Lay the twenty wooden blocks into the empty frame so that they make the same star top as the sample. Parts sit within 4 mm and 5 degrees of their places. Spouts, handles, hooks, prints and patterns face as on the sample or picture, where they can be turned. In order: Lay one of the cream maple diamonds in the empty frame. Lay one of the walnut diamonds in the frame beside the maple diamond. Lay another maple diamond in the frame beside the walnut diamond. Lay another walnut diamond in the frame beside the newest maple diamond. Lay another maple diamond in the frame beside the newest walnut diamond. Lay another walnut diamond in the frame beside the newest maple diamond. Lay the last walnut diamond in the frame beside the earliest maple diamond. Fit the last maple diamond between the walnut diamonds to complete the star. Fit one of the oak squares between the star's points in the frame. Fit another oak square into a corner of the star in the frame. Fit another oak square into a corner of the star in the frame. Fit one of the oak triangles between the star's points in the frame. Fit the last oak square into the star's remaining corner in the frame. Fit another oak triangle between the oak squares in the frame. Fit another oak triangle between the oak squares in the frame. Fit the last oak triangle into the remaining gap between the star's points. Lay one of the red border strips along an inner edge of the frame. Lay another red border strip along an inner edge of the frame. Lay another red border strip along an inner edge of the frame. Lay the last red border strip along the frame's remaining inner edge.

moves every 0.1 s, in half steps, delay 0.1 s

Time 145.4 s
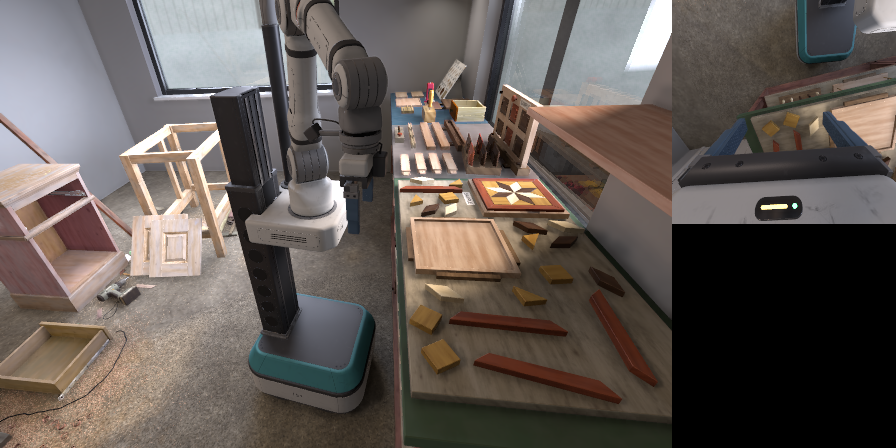C533 R507584381500600501527499596110e478498464

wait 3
R500498500e500508502
Re499514504
Re497518506
Re497518506
Re497522506
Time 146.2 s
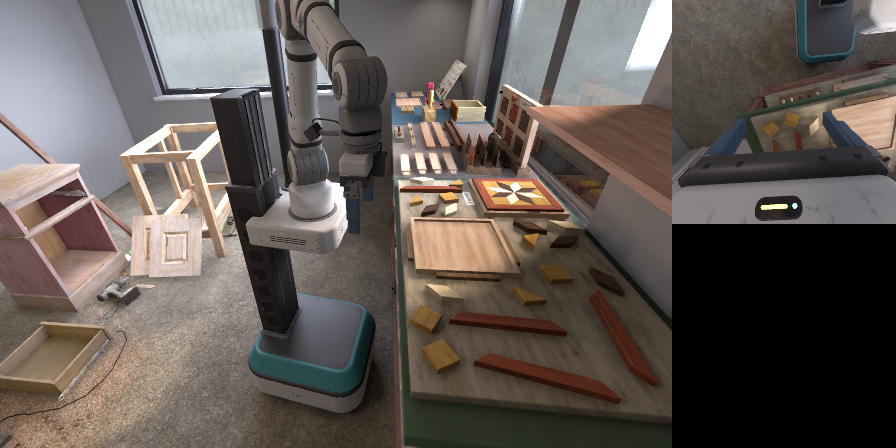C533 R507584381500600501527499596110e478500465

Re497526506
Re497530506
R500498500e497532508
Re497536508
Re497538506
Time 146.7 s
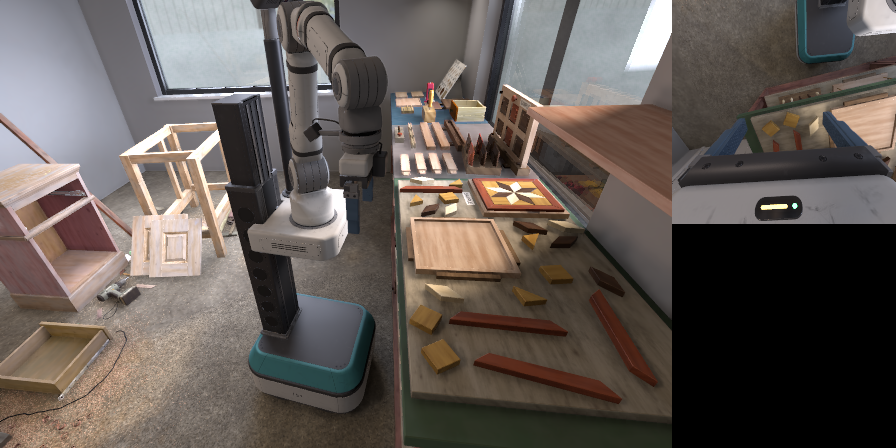C533 R507584381500600501527499596110e478507467

Re497540506
Re497542506
Re499544504
Re499544504
Re500544502
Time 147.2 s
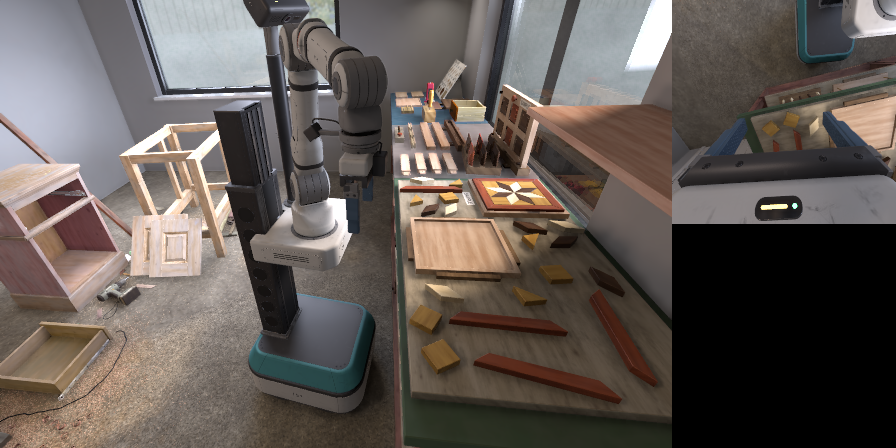C533 R507584381500600501527499596110e477517468

Re500544502
Re500544500
Re500544500
Re500544498
Re500544498
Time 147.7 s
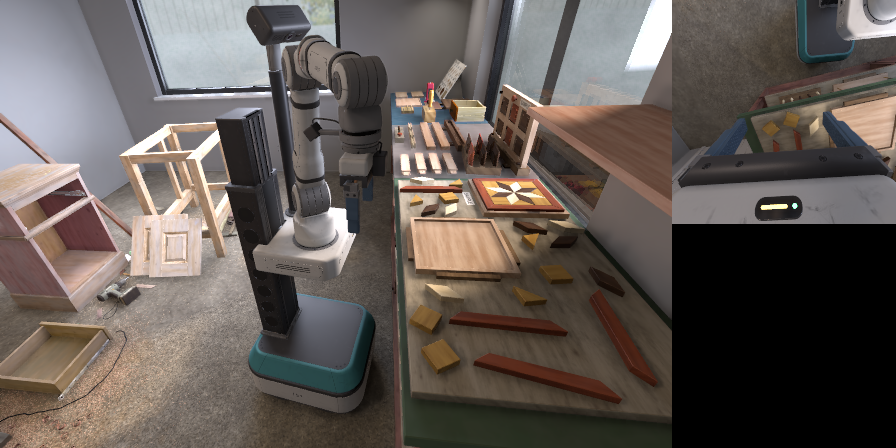C533 R507584381500600501527499596110e477528468

Re501544496
Re501544496
R500500502e503544494
Re503546494
Re503548492
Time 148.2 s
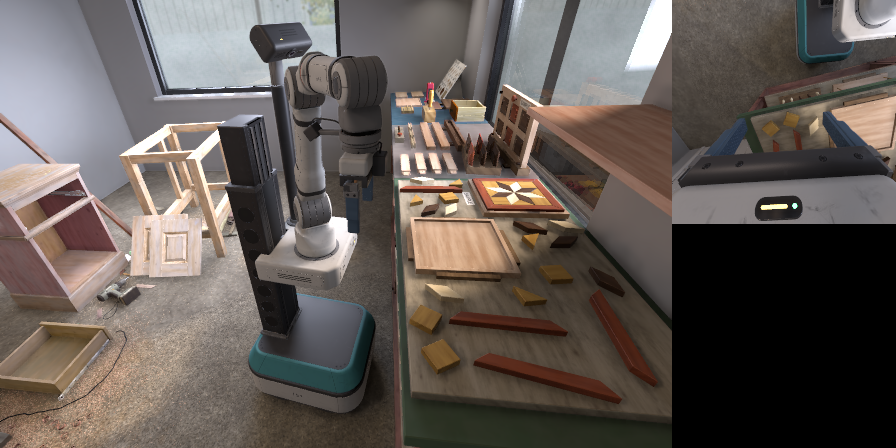C533 R507584381500600501527499596110e477539467

Re503548490
Re504548488
Re504544488
Re503536490
R500502500e503530490
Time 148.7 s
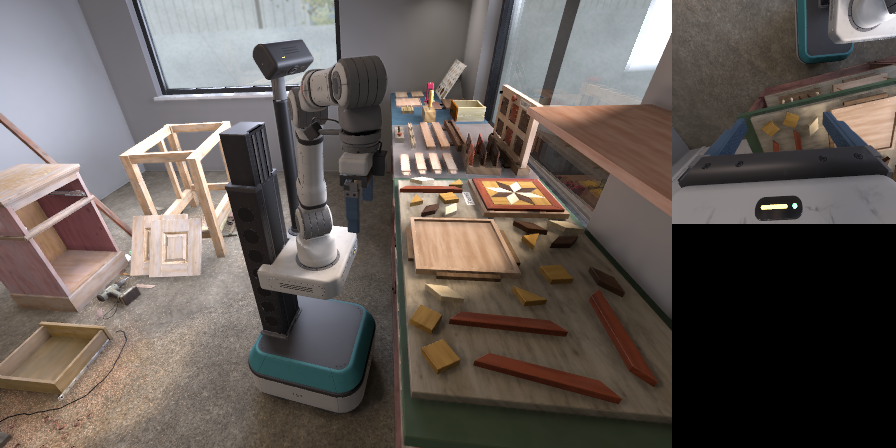C533 R507584381500600501527499596110e478551465

Re503524492
Re503522492
hold
Re501514496
hold
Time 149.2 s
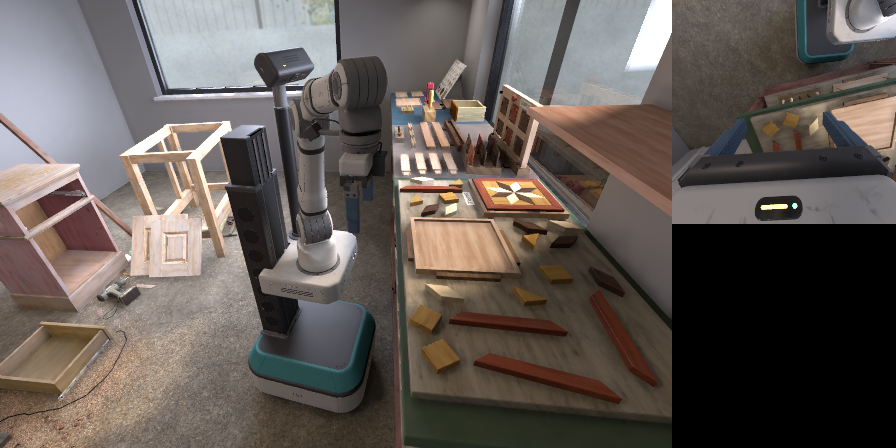C533 R507584381500600501527499596110e479557463

hold
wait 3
B500500498
B500500493
B500500485
B500500475
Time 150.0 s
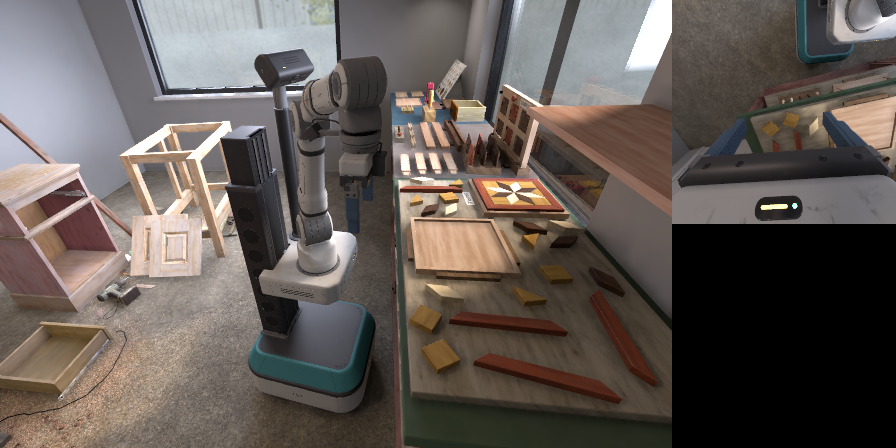C533 R507584381500600501527499596110e479558463

R498502500 B500500465
R498502498 B500500456
B500500447
B500500439
R498500500 B500500431
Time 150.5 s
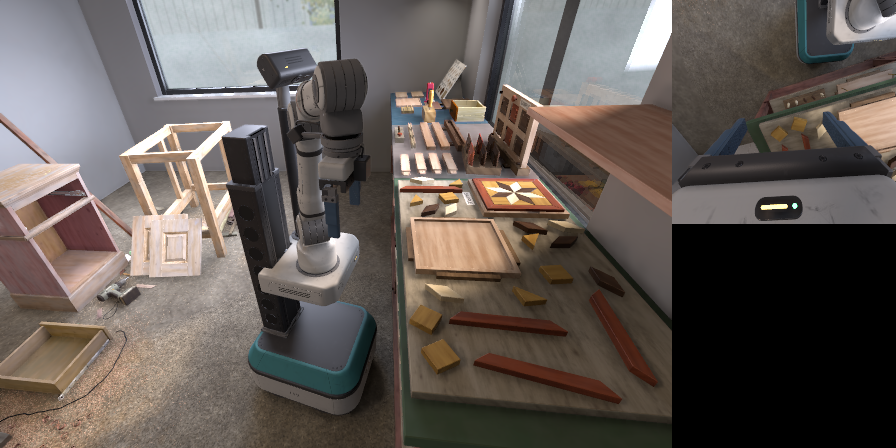C533 R498584377500600501535499594110e477558461

B500499423
B500499415
B500499407
R500500500500502500500 B501499401
B501499394
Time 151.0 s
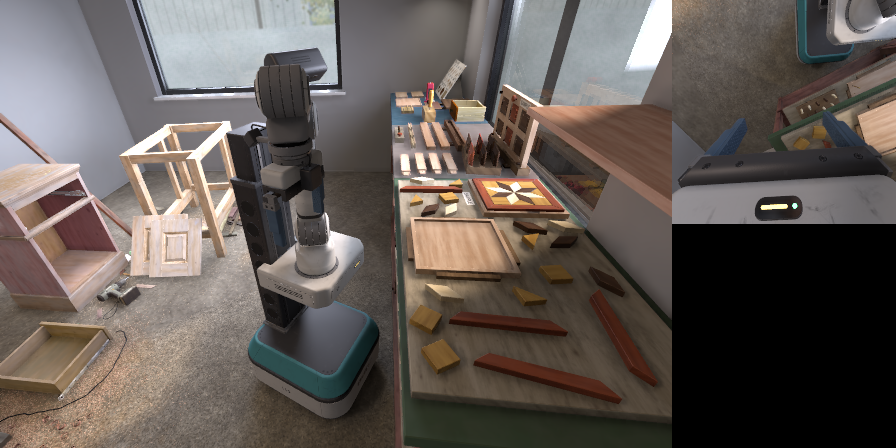C533 R476584372500600501552499586110e471558458

R498500500 B501498388
B501498383
B500498380
B500497377
B500497373
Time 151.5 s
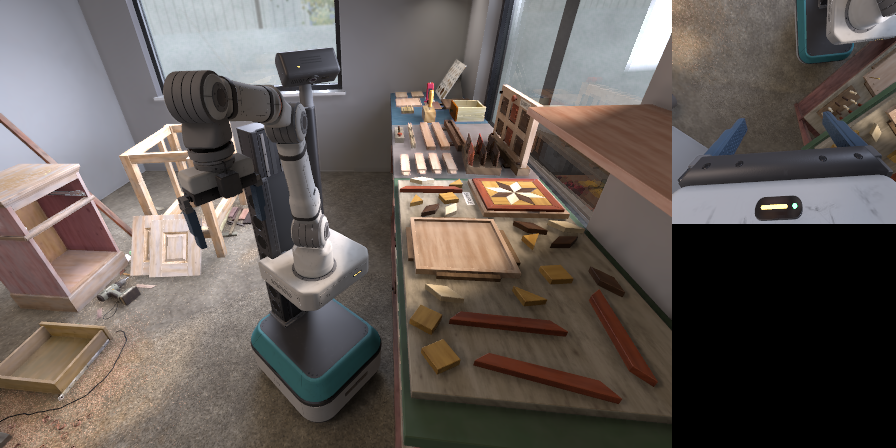C533 R444584371500600501573499568110e463558455

B500496371
B500496370
R500500502 B499497368
B500494370
B500495376
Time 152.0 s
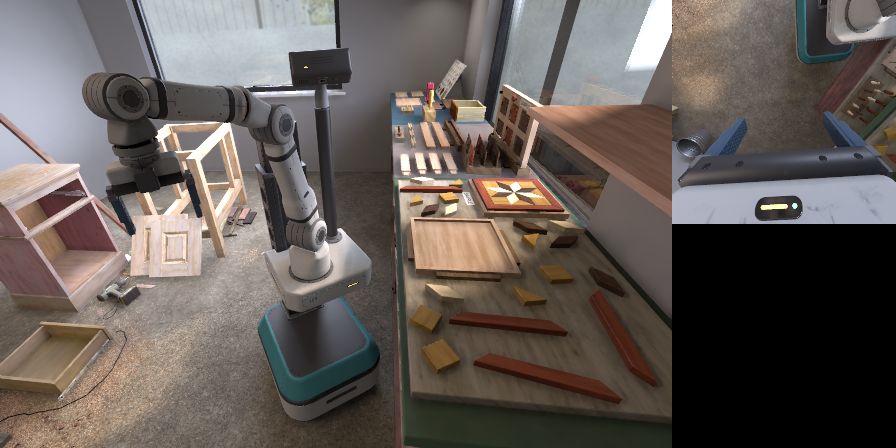C533 R408583383500600500591500541110e453558456

B498496377
B502492383
B499496393
R511492508 B498496394
B500492399
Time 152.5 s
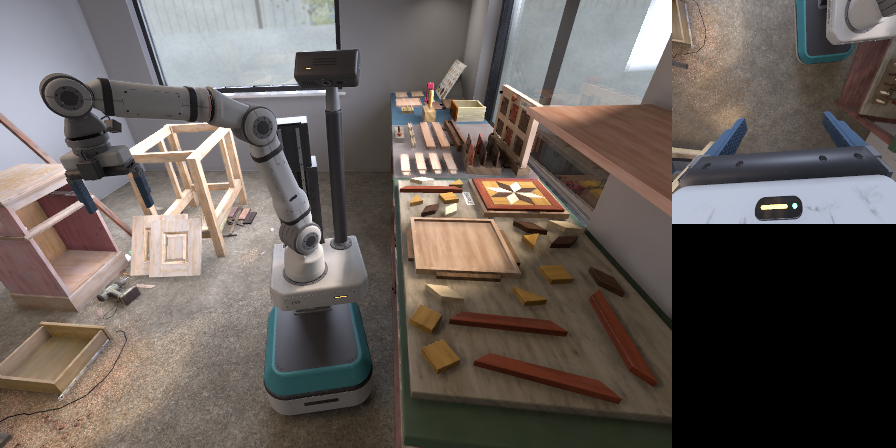C533 R377584404501600501600499509110e443558459

B496497405
B496494406
B498492411
B497494414
B499492418
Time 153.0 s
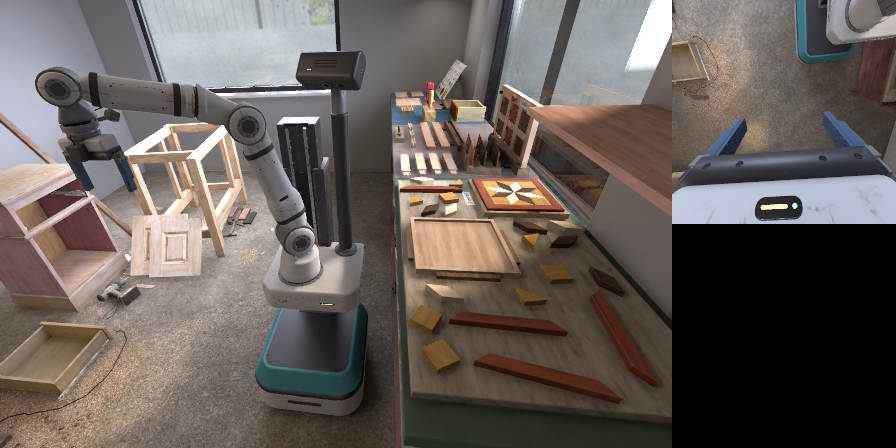C533 R357585426501600501599499483110e436558463

R495504495 B499492425
B498494432
B499492439
B500492446
B500493453
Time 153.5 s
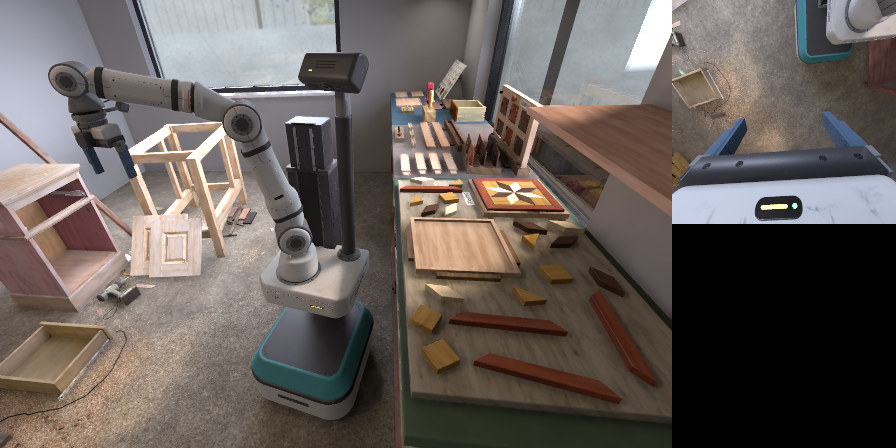C533 R348584446501600500594499465110e432558468

B500492463
R500502498500498500500 B500492472
R502500498
B507492486
R500500498 B519492491
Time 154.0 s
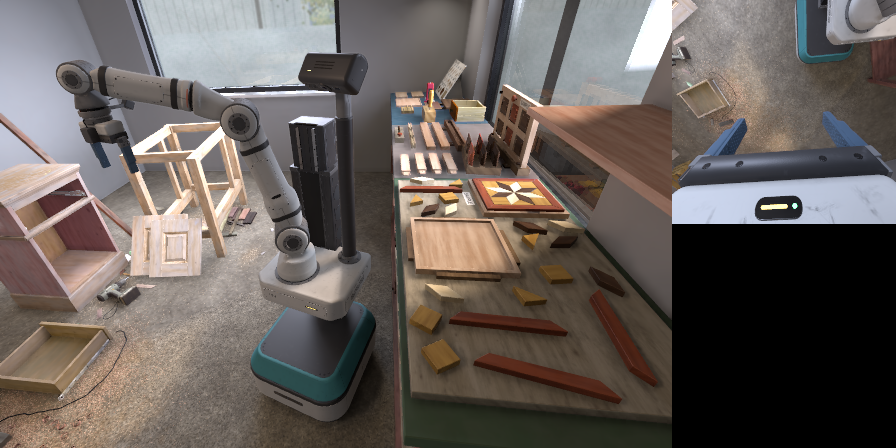C533 R345584456501600500591499458110e431558470

B533492498
B542495511
B542496516
B535497517
B522497517
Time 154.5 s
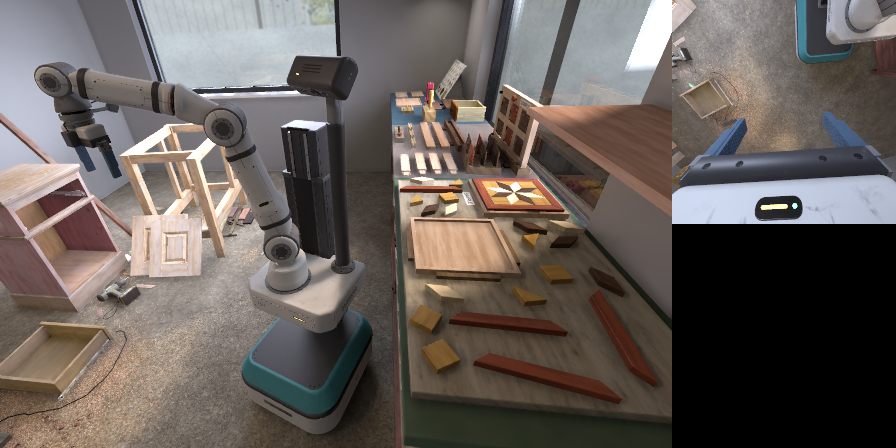C533 R337584447501600500589499454110e423558459

B510497518
B504497519
B503498520
B503498526
R500500500 B504498533
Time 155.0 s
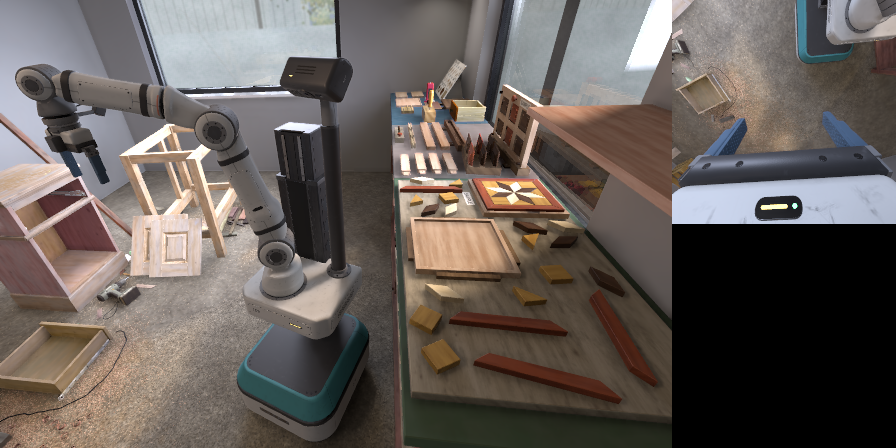C533 R335584439501600500590499457110e420558453

B504498540
B506498549
R500500498 B506498557
B508499565
B508499575
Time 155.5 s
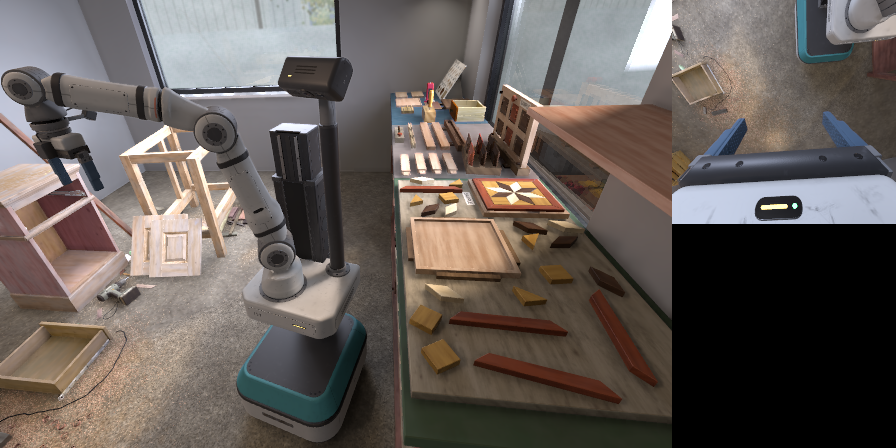C533 R337584428501600500594499465110e421558449

R500500500 B509499582
B510499590
B511500595
B512500601
B512500609
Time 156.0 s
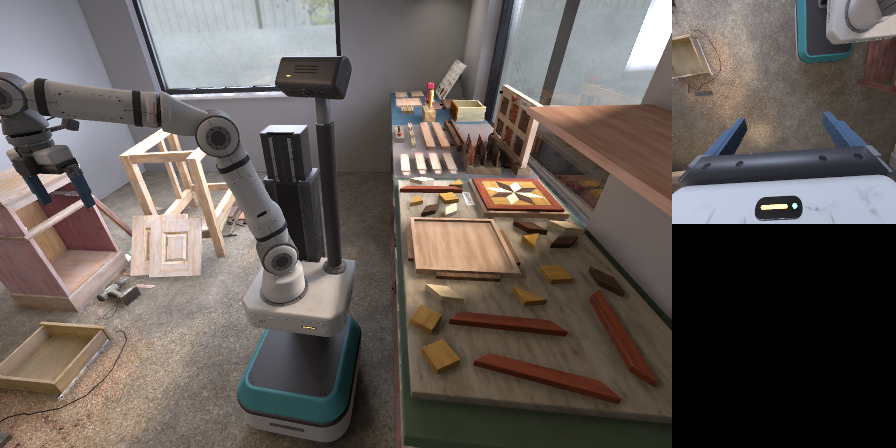C533 R346584403501600500599499483110e424558440

R500500498 B512501616
R502500498500498500500 B513502620
B513502623
B514504627
B514503629
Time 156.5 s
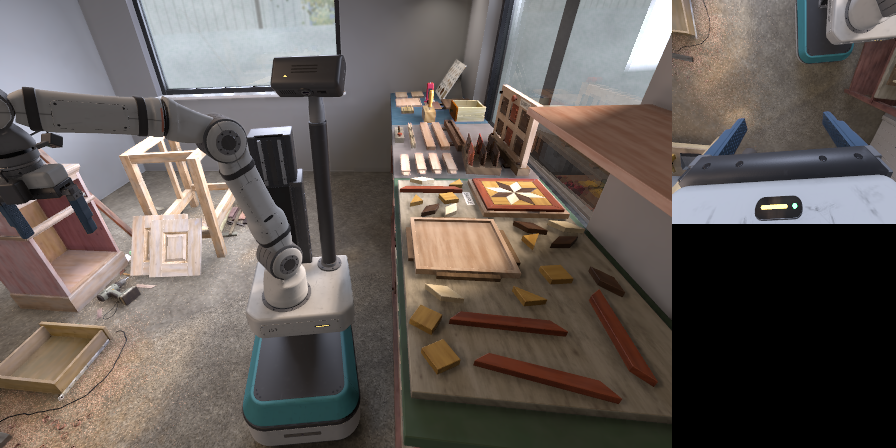C533 R365584373501600500599499511110e431558429

R498500502 B513503631
B515506629
B514504628
B514506628
B516509622
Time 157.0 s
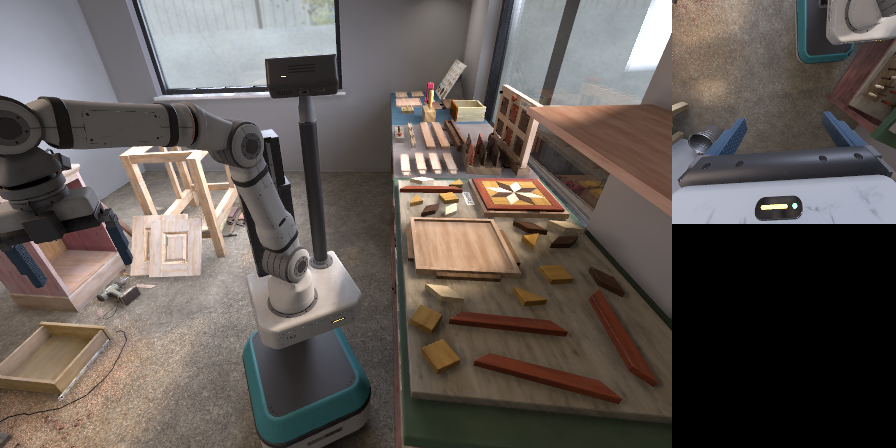C533 R398584344501600501590499543110e442558419

B513504617
B515510610
B514508598
B511505595
B512511590
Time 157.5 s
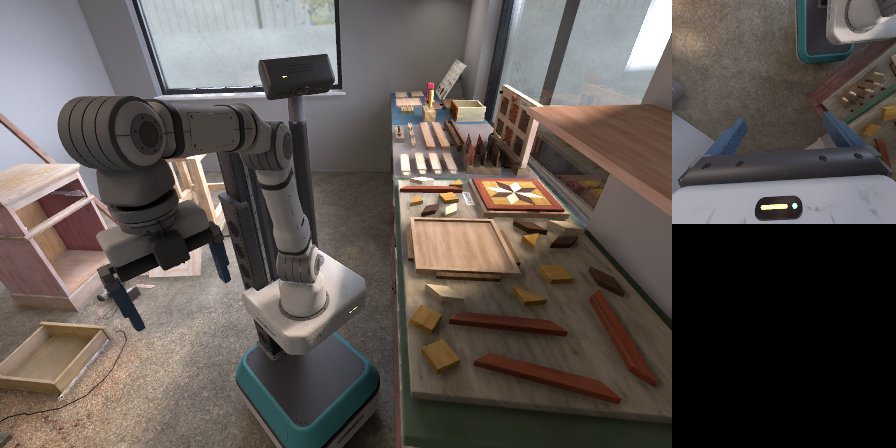C533 R445584327500600501569499572110e458558412

B510508590
B510510591
B511512583
R498500500 B508509580
B508512574
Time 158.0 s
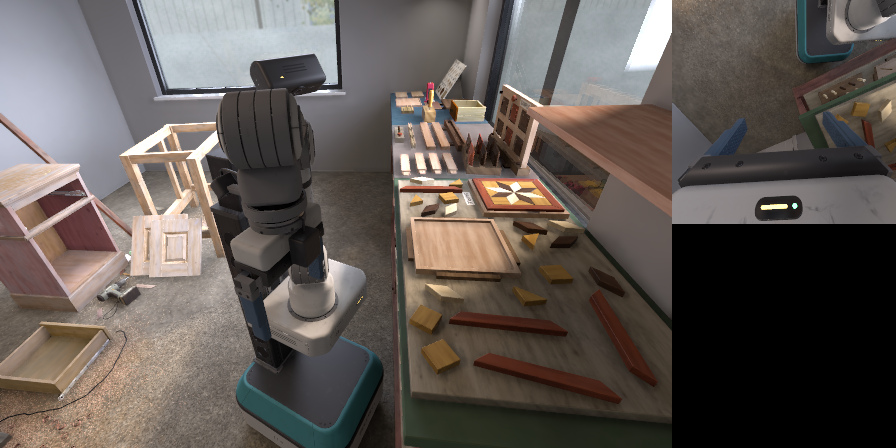C533 R484584325500600501546500589110e472558411

B507512570
B505512569
B505514561
R500500500500502500500 B503512554
B503514549
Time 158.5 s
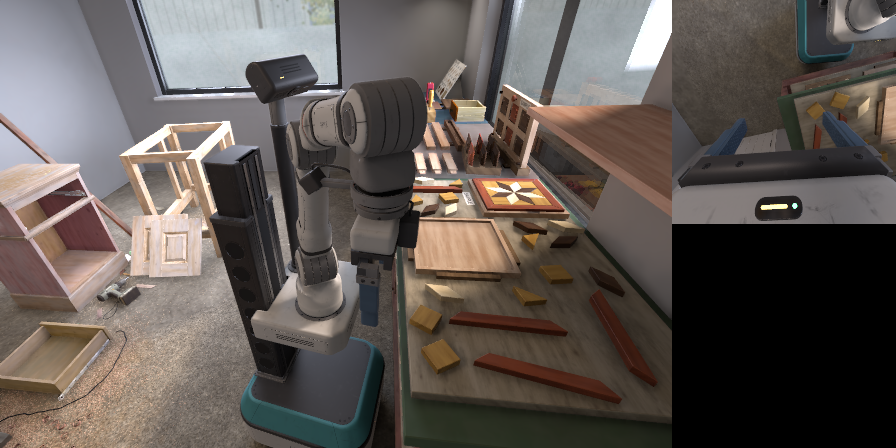C533 R512584331500600501526499596110e483558412

B502514542
R496500497 B501514537
B500515531
B499515525
B499515519
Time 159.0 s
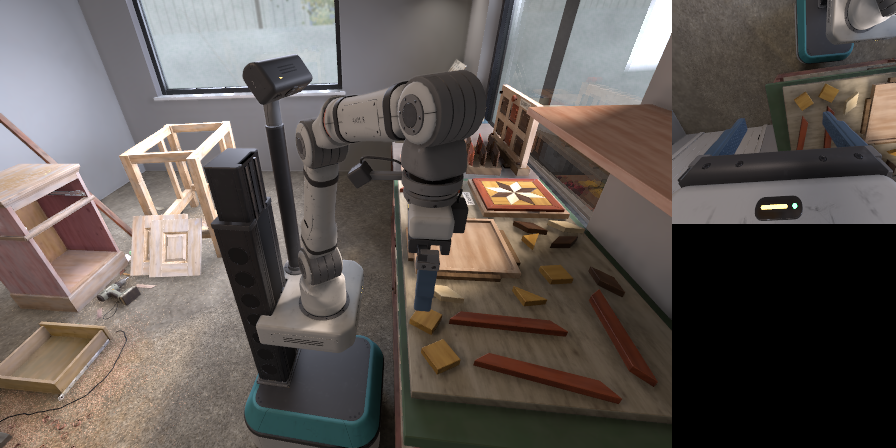C533 R526584336500600501516499599110e489558414

R500500500
R498500498
hold
hold
hold
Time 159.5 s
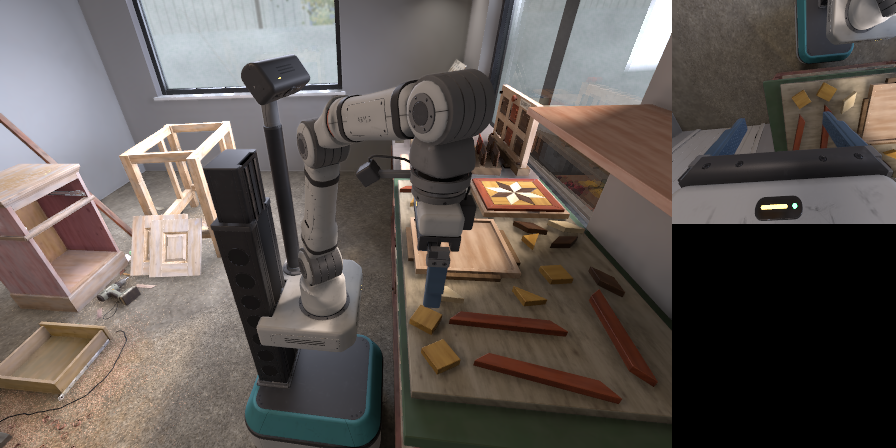C533 R528584337500600501514499599110e489558414

R505508511500500500460 B500500500
R511516524500500500460
R523528541500502500460
R528538550500502500460
R533548559500502500460
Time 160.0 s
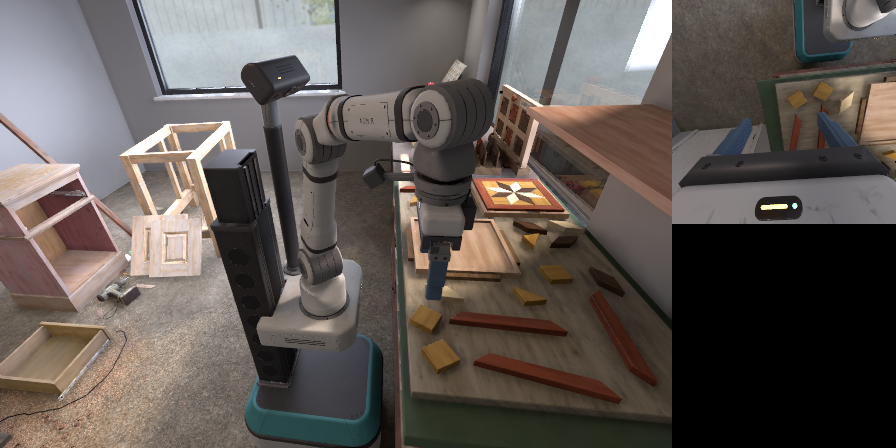C533 R531588343500600501514499599090e488557418

R536552565500502500466
R538556567
R538558567500502500500
R536562567
R536566567
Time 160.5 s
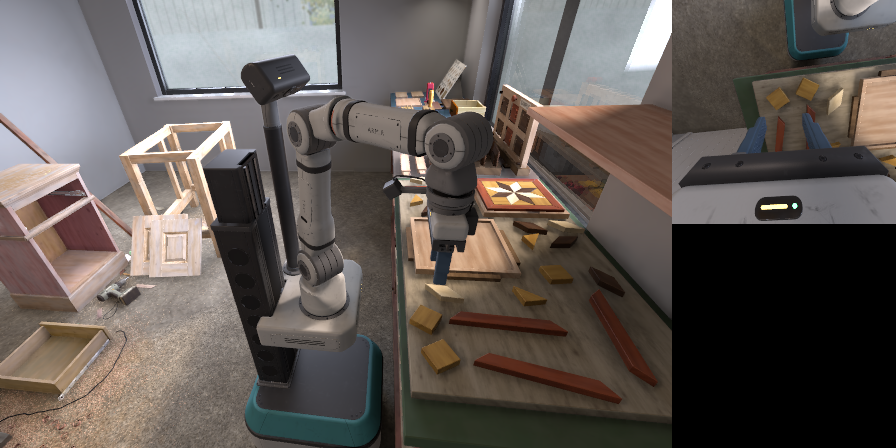C533 R540602359499600500516500599052e483555430

R536568567500502498500
R538572567
R538576567502502500500
R538580567502502500500
R538582567
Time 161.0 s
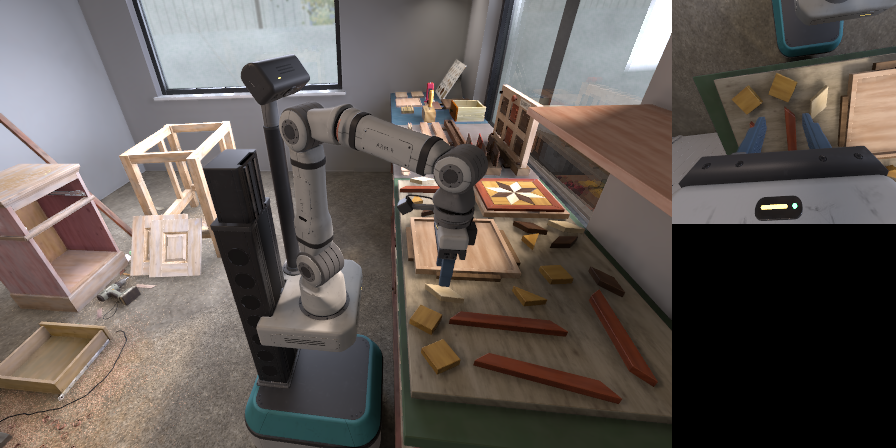C533 R549621376499600500517500598052e478555435

R536582567500502498500
R534582563
R531576556500502500500
R524560546
R518542533
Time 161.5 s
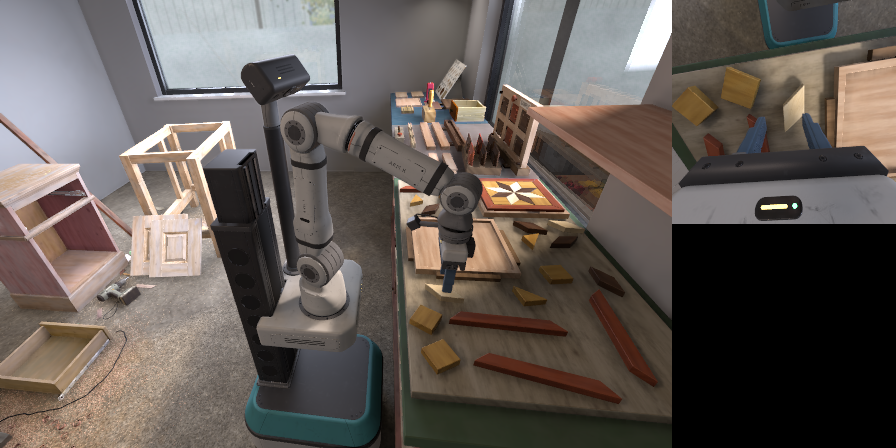C533 R557641392499600500519500598052e479555435

R510522517
hold
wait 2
R500500500
R500502500500502500500
R502516498
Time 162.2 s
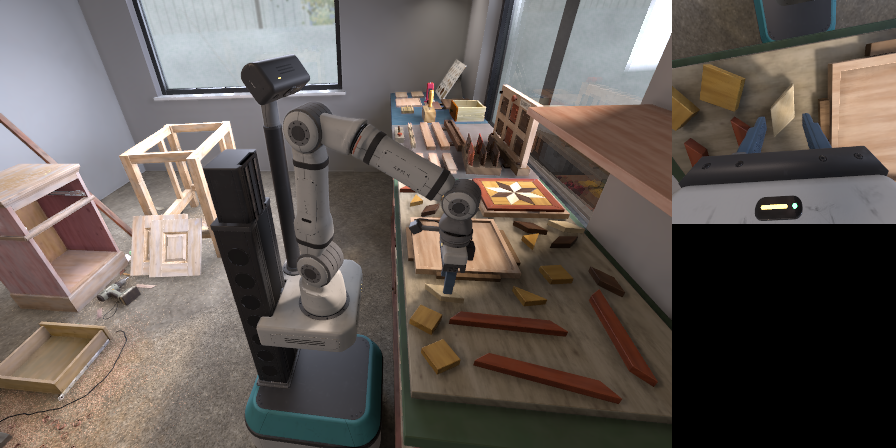C533 R559645395499600500519500598052e481555434

R503528496502504500500
R503532496
R500524498500502500500
R500518500
R500512500
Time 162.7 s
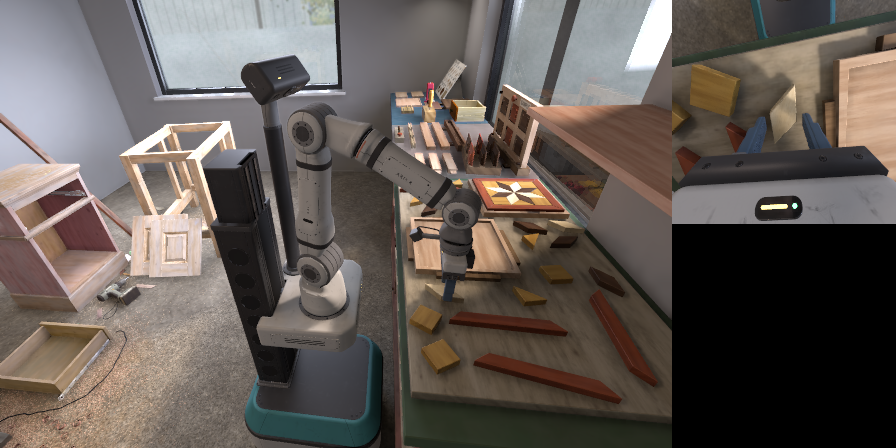C533 R559651395499600501522500598052e484555432

hold
hold
hold
R500500500500500500460
R500500500500500500460
R500500500500500500460
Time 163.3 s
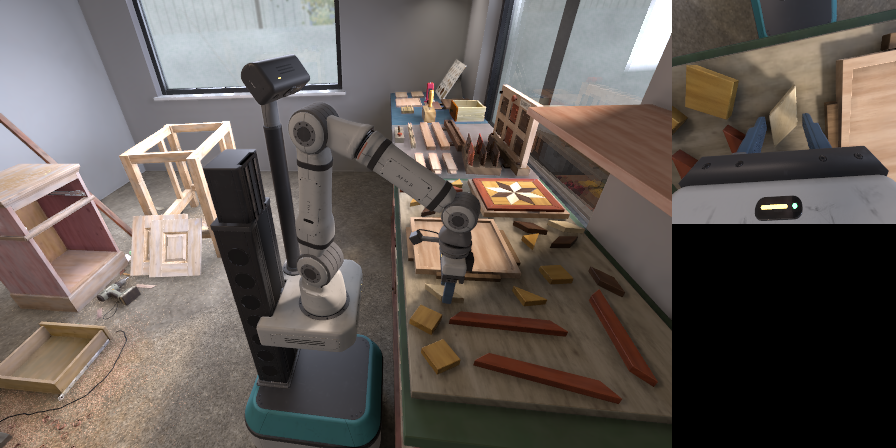C533 R559652395499600500522500598052e484555432

R500500500500500500460
R500500500500500500462
hold
R500488500
R500466500
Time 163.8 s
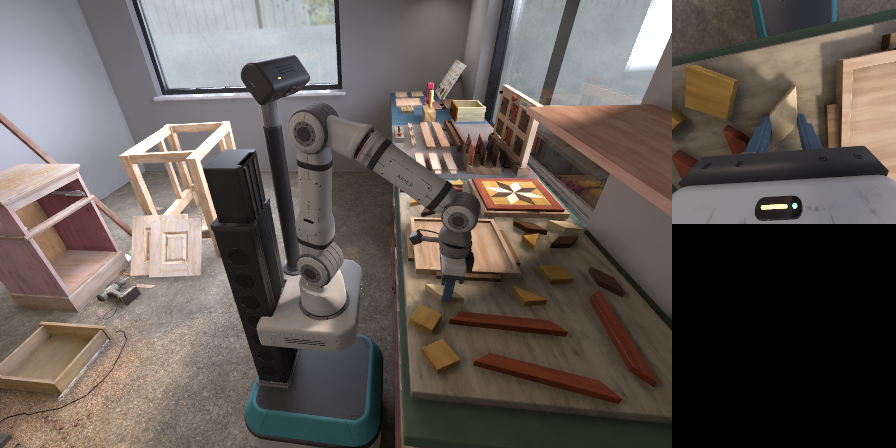C533 R559652395499600500522500598037e484555432

R505448507
R514442518
R530450536500498500500
R544464552500496500500
R554476566500496500500
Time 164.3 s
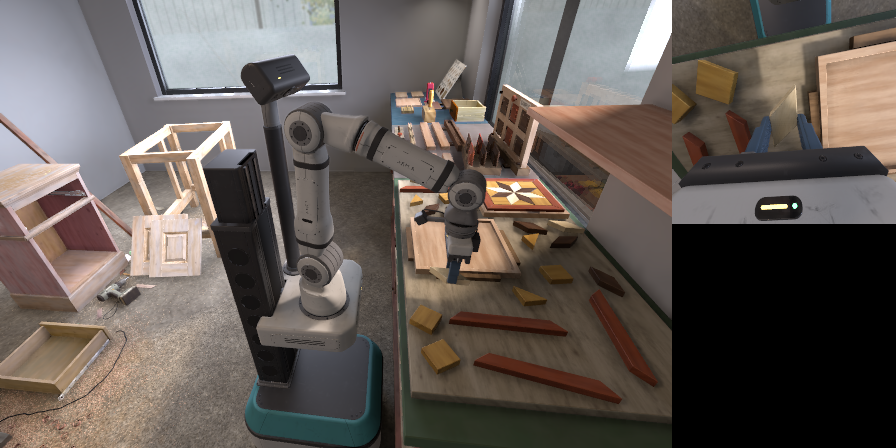C533 R563640399499600500521500598037e481555434

R561482575500496500500
R564486579502496500500
R566494579502494498500
R566502579502494498500
R564508579
